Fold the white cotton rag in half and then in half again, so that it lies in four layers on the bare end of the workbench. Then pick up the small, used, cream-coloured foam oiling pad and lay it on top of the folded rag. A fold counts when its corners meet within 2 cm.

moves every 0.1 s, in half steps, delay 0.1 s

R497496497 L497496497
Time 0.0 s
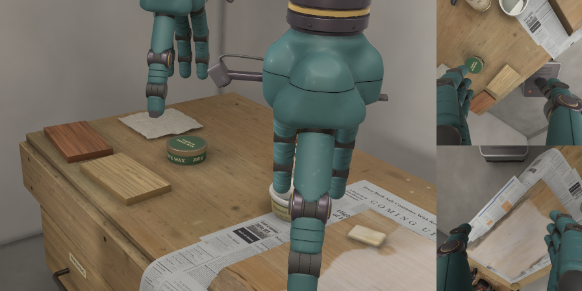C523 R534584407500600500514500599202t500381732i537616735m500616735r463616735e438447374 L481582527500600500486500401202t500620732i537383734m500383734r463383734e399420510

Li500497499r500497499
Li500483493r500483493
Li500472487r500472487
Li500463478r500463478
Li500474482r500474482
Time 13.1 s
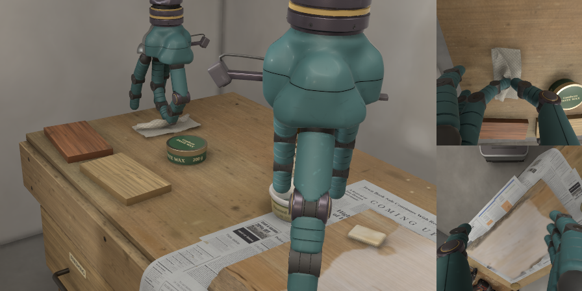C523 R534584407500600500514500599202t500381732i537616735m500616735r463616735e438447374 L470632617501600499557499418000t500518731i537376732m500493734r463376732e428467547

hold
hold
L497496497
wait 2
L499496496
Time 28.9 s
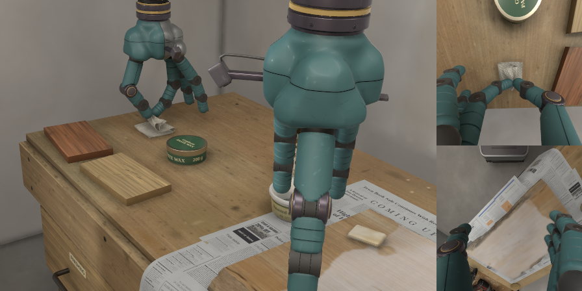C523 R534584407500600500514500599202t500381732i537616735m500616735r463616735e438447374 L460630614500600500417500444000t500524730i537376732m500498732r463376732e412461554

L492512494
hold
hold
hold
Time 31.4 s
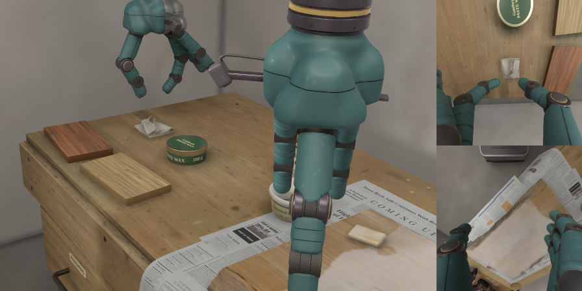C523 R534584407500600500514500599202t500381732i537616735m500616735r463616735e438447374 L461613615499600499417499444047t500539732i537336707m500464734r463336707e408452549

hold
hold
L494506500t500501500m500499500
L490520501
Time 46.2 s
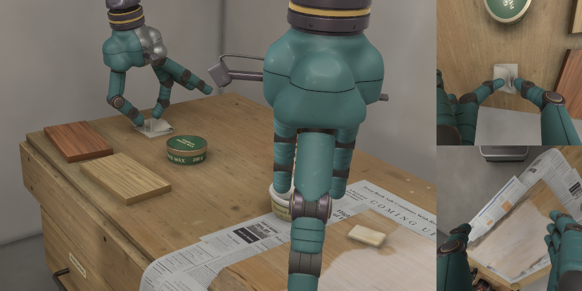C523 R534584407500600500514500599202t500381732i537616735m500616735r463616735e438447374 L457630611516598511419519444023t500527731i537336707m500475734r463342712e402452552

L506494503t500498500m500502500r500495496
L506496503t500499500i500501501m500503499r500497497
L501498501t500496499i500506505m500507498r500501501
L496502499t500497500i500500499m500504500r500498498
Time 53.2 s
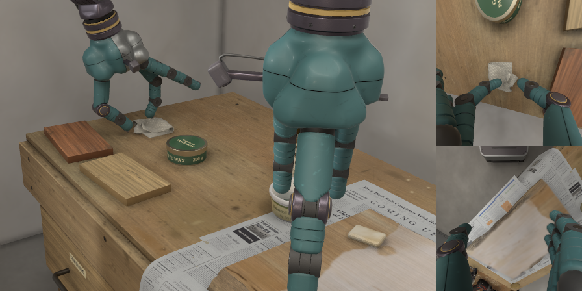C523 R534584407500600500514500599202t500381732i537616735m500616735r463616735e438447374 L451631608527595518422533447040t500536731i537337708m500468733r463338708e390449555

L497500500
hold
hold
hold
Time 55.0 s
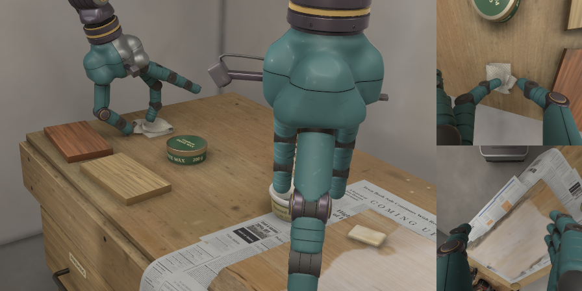C523 R534584407500600500514500599202t500381732i537616735m500616735r463616735e438447374 L451633608527595518422532446041t500536732i537336706m500466734r463336706e391451556

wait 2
L500498500t500499500m500501500
L501500499t500496499i500503503m500505499r500503503
L503500500t500493498i500509508m500511497r500509507
L503500500t500493498i500510508m500511497r500510508
L501498501t500490498i500511509m500513496r500510508
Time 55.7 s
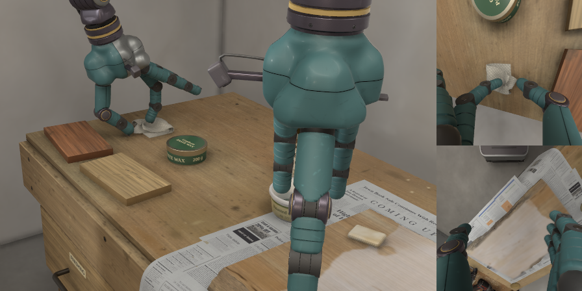C523 R534584407500600500514500599202t500381732i537616735m500616735r463616735e438448374 L452634608527595518422532446033t500533731i537339709m500471733r463339709e391451557

L501498501i500510508m500508498r500510507
Lt500503502i500490491m500494503r500490492
L501498501t500501503i500487489m500496505
L501498501t500500502
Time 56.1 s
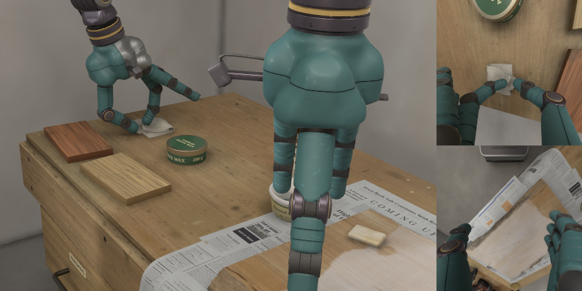C523 R534584407500600500514500599202t500381732i537616735m500616735r463616735e438447374 L452634608527595518422532446016t500525730i537348717m500481731r463348716e392452557

L501498501t500498501m500503501
L503500500t500496501m500506500
L503500500t500496501m500506500
L500500500t500496501m500505500
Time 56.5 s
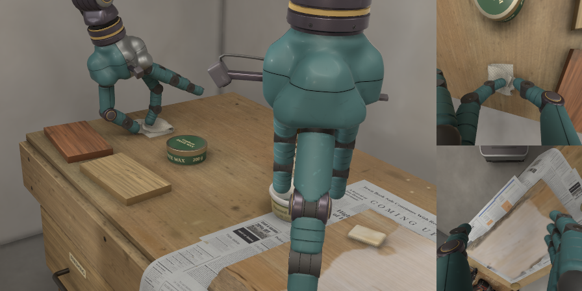C523 R534584407500600500514500599202t500381732i537616735m500616735r463616735e438447374 L453635609527595518422532446014t500523732i537337708m500481735r463336707e393453557

L500500500t500496500m500506499
L499500499t500495500m500506500
Lt500495500m500505500
L496498499m500505500
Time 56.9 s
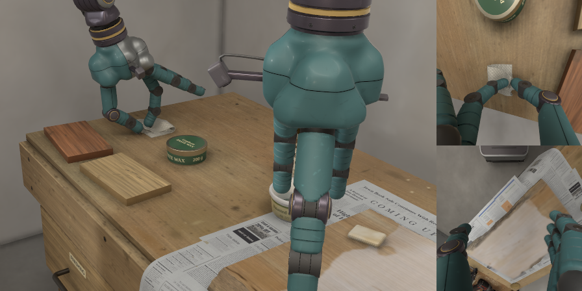C523 R534584407500600500514500599202t500381732i537616735m500616735r463616735e438447374 L454635609527595518422532446003t500518731i537337708m500487734r463336707e393453557

Lt500496500m500506499
Lt500495500m500507499
Lt500497499m500507497r500501501
Lt500491496i500504503m500515493r500508507
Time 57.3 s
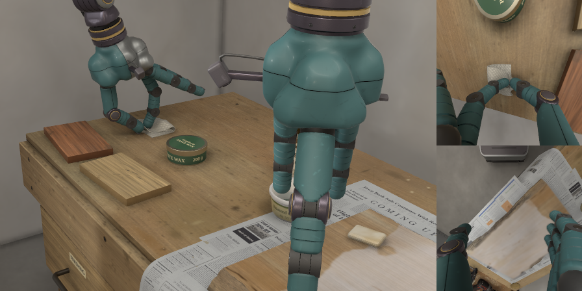C523 R534584407500600500514500599202t500381732i537616735m500616735r463616735e438447374 L454635609527595518422532446000t500516733i537337708m500488736r463336707e393453557

Lt500487494i500509508m500522490r500510508
Lt500486494i500513510m500523489r500510508
L497492500i500510508m500523490r500510508
L499486499i500509506r500510507
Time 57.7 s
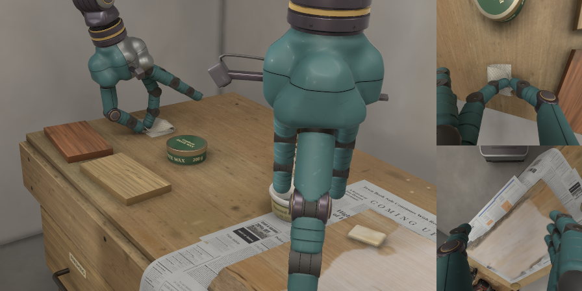C523 R534584407500600500514500599202t500381732i537616735m500616735r463616735e438448374 L454635609527595518422532446000t500515732i537349718m500488736r463347715e393453557

L501478499i500510507r500511507
L507474496r500511507
L504478496i500507504r500511506
L500488497i500503502r500511506
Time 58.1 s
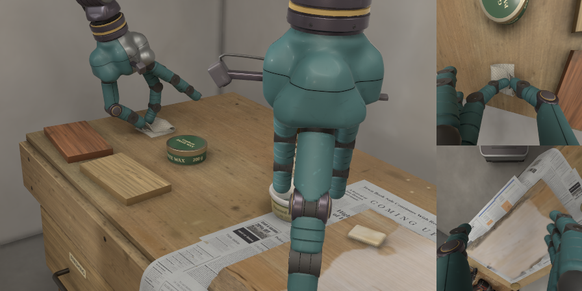C523 R534584407500600500514500599202t500381732i537616735m500616735r463616735e438447374 L455631609527595518422533447000t500515732i537359725m500488736r463360725e392451556

L499494499i500503501r500509505
Li500503502r500509504
Li500503501
L499496499i500504502r500505502
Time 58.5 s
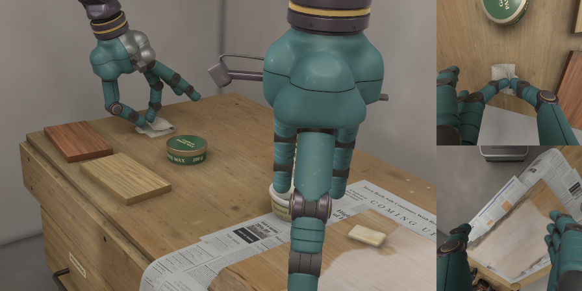C523 R534584407500600500514500599202t500381732i537616735m500616735r463616735e438447374 L455631609527595518422532446000t500515732i537364728m500488736r463373731e393450555

L499500501
L497502503i500504502
L494506503
L494506500i500503501
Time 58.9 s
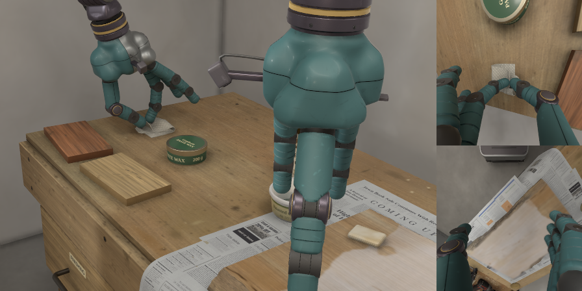C523 R534584407500600500514500599202t500381732i537616735m500616735r463616735e438447374 L455632610527595518422532447000t500515732i537369730m500488736r463376732e393451556

L492508497i500503501
L493506496t500487494i500500499m500521490r500498499
Lt500494497i500487493m500512494r500484492
L500496500t500503499i500478487m500499498r500473485
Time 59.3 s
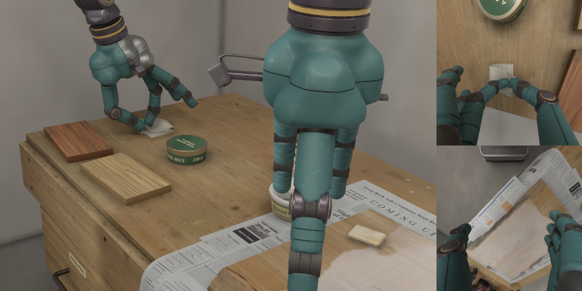C523 R534584407500600500514500599202t500381732i537616735m500616735r463616735e438447374 L454634609527595518422533447000t500516732i537368729m500488736r463371730e393452557

L501492501t500507500i500478486m500492499r500476485
L503494503t500502500i500479485m500496499r500479485
L503494503t500506500i500484487m500492500r500484487
L503496503t500504500m500496500r500489491
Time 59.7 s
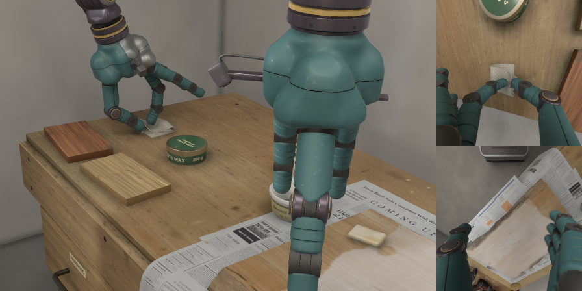C523 R534584407500600500514500599202t500381732i537616735m500616735r463616735e438447374 L455634610527595518422533447008t500520732i537342712m500483734r463344713e393452557

L503494503t500507500m500494500
L503494500i500496496
Lt500503500i500496496
Li500496496
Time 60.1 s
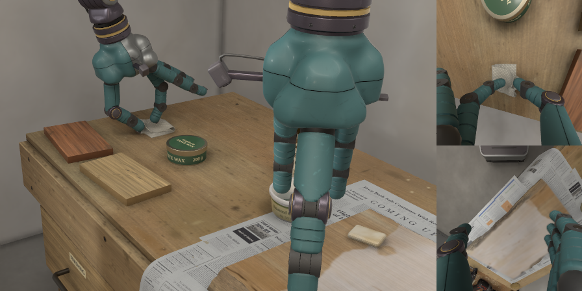C523 R534584407500600500514500599202t500381732i537616735m500616735r463616735e438447374 L456634611527595518422532446021t500526732i537342712m500477734r463336707e394453557

Li500496496
Li500496496
Li500492493
L497498500i500491492
hold
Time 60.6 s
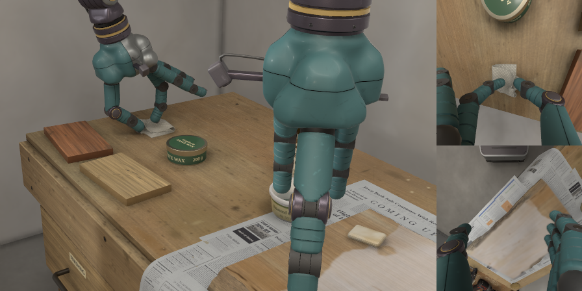C523 R534584407500600500514500599202t500381732i537616735m500616735r463616735e438447374 L456634611527595518422533447021t500526732i537343713m500477734r463336707e394453557

L499498499i500494494
L497498497i500494494
L497500497i500494494
hold
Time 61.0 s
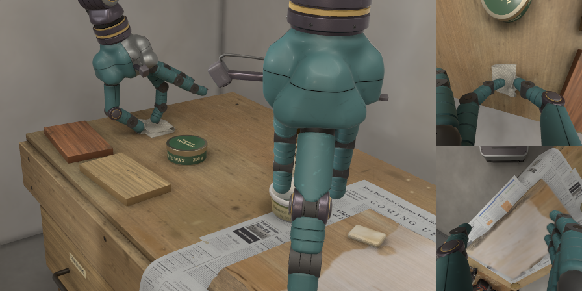C523 R534584407500600500514500599202t500381732i537616735m500616735r463616735e438447374 L456634611527595518422532447021t500526731i537341711m500477734r463336707e394453557

hold
hold
Lt500501501
L499498499
hold
Lt500502501
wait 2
L497498497
L494498491t500503501
L493498487
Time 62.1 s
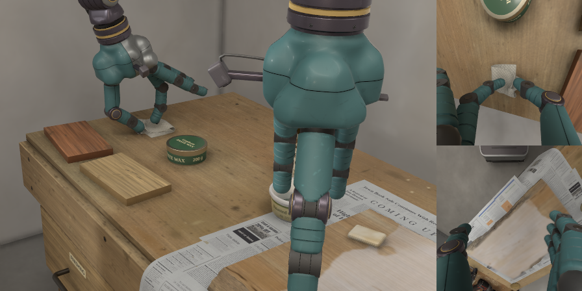C523 R534584407500600500514500599202t500381732i537616735m500616735r463616735e438447374 L456634610527595518422532446020t500526732i537341711m500477734r463336707e394453557

L495498480
L496498476
L499498473
L500498475t500503501
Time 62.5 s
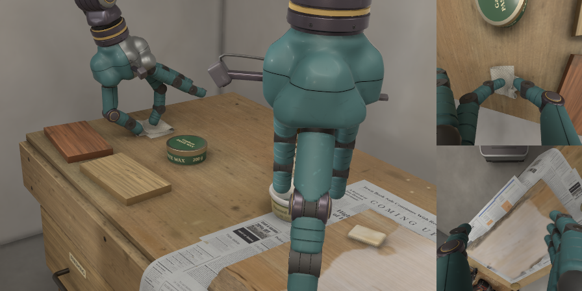C523 R534584407500600500514500599202t500381732i537616735m500616735r463616735e438447374 L456634606527594519422533447021t500526732i537341711m500477734r463336707e394451555

L503500475
L503500475t500503501
L504498476
L506498480
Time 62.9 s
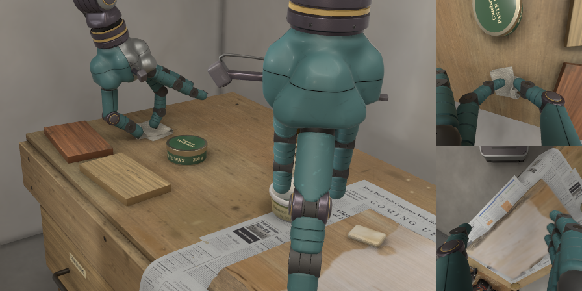C523 R534584407500600500514500599202t500381732i537616735m500616735r463616735e438447374 L456634602527594519422533447021t500526732i537341711m500477734r463336707e396451554

L504500484
L500500489t500503501
hold
L499498496
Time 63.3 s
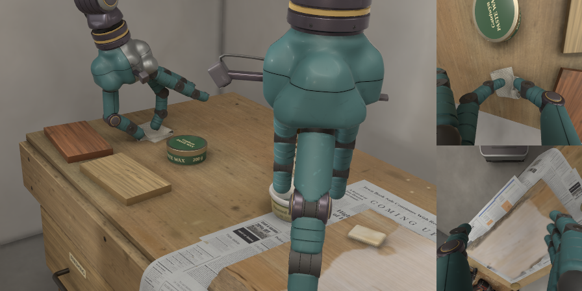C523 R534584407500600500514500599202t500381732i537616735m500616735r463616735e438447374 L457634600527595519422533447021t500526732i537341711m500477734r463336707e398450553

Lt500504501
hold
L497494497t500509501m500495500
L497490497499498501500t500511501m500493500
L497486497494492506500t500511501
L496480499487484513500
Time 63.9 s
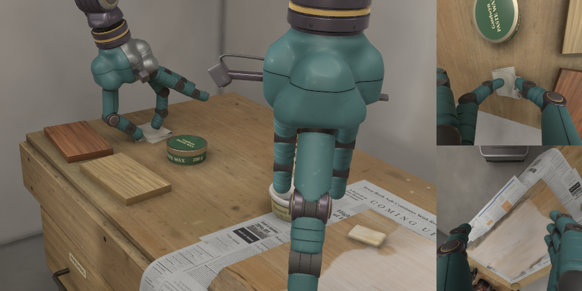C523 R534584407500600500514500599202t500381732i537616735m500616735r463616735e438447374 L457633599526595518422532446031t500532732i537341711m500473734r463336707e398449552

L496476499483480517500t500500499e555496468
L494476503481476521500t500496499e557504472
L491480503483476522500t500495499
L494484503483476522500
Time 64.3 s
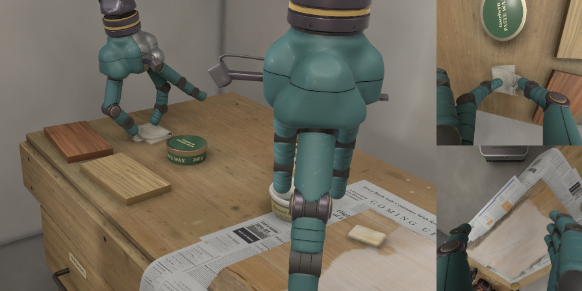C523 R534584407500600500514500599202t500381732i537616735m500616735r463616735e438447374 L456630599514599510428517433038t500537732i537341711m500470734r463336707e407448546

L496488501484478521500
L496492501490488513500
L496496499497496506500
L496496499
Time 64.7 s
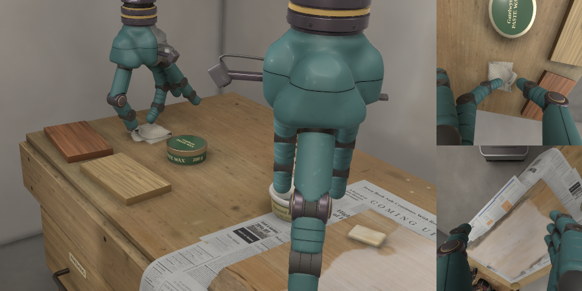C523 R534584407500600500514500599202t500381732i537616735m500616735r463616735e438447374 L455628599499600499438498422035t500533732i537341711m500470734r463336707e415452545

hold
L499494499
L499496499t500501500m500499500
L496502496500502500500
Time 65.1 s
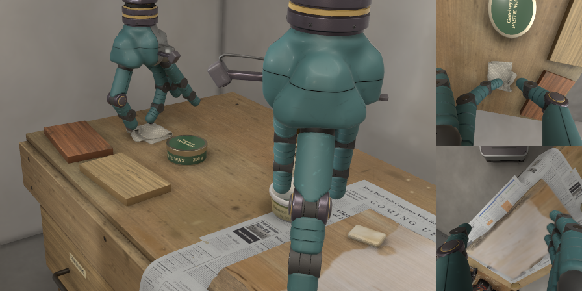C523 R534584407500600500514500599202t500381732i537616735m500616735r463616735e438447374 L455628599499600499438499422035t500533732i537341711m500470734r463336707e416452544

L490510490500506500500
L490518487500508500500
L492524489501506499500
L494524491501504499500
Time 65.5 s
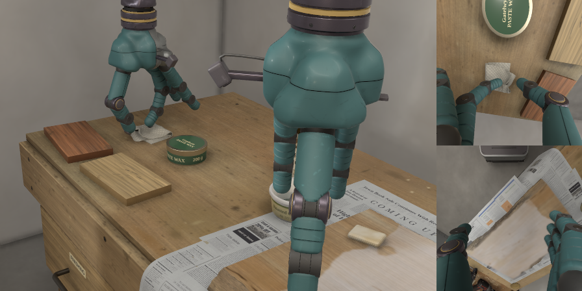C523 R534584407500600500514500599202t500381732i537616735m500616735r463616735e438447374 L454631598499600499435499424037t500534732i537341711m500469734r463336707e416453545

L496520493
L497510497
hold
hold
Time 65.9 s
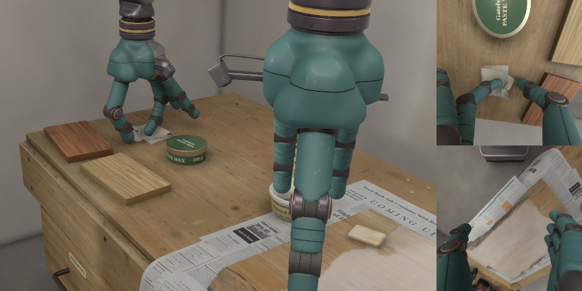C523 R534584407500600500514500599202t500381732i537616735m500616735r463616735e438447374 L454636597499600500434499425036t500534732i537341711m500470734r463336707e417455546

Lm500499501
L499498499
L499500499
L497502497m500499501
hold
Lm500498501
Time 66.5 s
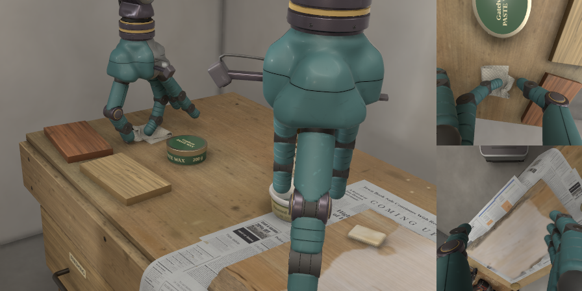C523 R534584407500600500514500599202t500381732i537616735m500616735r463616735e438447374 L454636597499600500434500425036t500534732i537341711m500470734r463336707e417455546

hold
Lm500498501
Lt500497500i500495495m500502501
Lt500495500m500504500
Lt500495500m500504500
L497502497t500495500m500505500
